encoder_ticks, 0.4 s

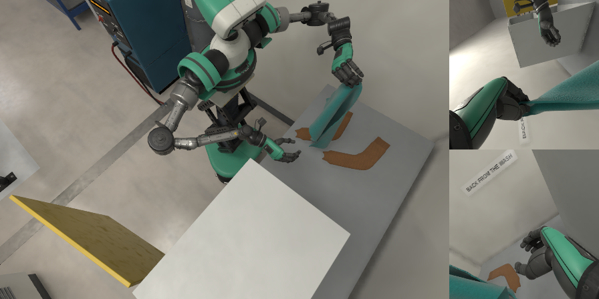R joints 71 78 -87 135 0 -38 162, 487 -142 1152, 50 79 -34, 84 -54 0, 34, tips 15 22 124, 21 72 125, 4 71 125, -12 72 122, -27 75 109. L joints 75 61 -48 121 77 -43 -50, 516 107 1342, 91 -11 -40, 6 99 -14, 0, tips 14 -41 124, 22 -52 126, 3 -49 126, -12 -47 122, -28 -49 110. Torso joints 367. Base. Camera 544 -589 1993, -30 27 -91, 75 66 -5
2859,2941,1061,3581,2048,1614,3886,34,15,22,124,21,72,125,4,71,125,-12,72,122,-27,75,109,2898,2745,1501,3429,2919,1559,1484,0,14,-41,124,22,-52,126,3,-49,126,-12,-47,122,-28,-49,110,367,0,0,2048

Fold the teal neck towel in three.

2887,2922,1022,3590,2020,1564,3920,35,15,22,124,21,72,125,4,72,125,-12,73,122,-27,75,109,2911,2722,1489,3439,2821,1526,1579,0,22,-86,96,18,-26,112,6,-34,117,-12,-48,122,-28,-49,110,368,0,0,2048
